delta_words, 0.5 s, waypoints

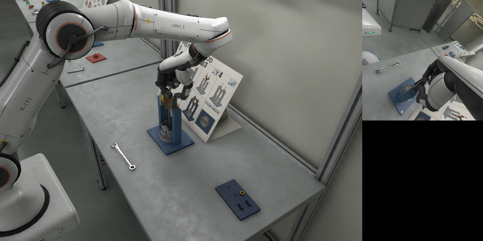R -25 563 851, -1 100 -1, -84 0 55, 0, tips 25 51 154, 27 78 157, 9 62 103, -14 57 92, -30 56 82. Base. Camera 778, 0 62 79, 100 0 0

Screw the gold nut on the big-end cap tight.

R near 1 cw 4t503524487i504477485m500500491r500501492l501502493 B500500500
